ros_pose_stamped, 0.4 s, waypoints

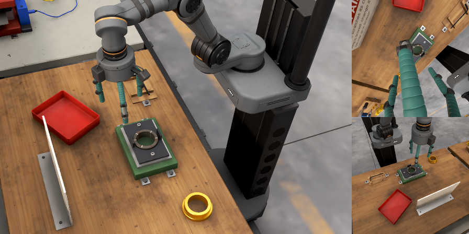R 560 148 263, -7 1 -100, -18 -98 1, 115. Base. Camera 820 1041 1209, -30 -61 -73, -92 38 6
pose: {position: {x: 0.5599, y: 0.1476, z: 0.2627}, orientation: {x: -0.995, y: 0.089, z: 0.037, w: 0.000}}
gripper: {position: 0.1154}
base: {forward: 0.0000, left: 0.0000, turn_left: 0.000}

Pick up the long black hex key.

pose: {position: {x: 0.5317, y: 0.1051, z: 0.2427}, orientation: {x: -0.917, y: 0.369, z: 0.144, w: -0.043}}
gripper: {position: 0.0719}
base: {forward: 0.0000, left: -0.0006, turn_left: 0.000}
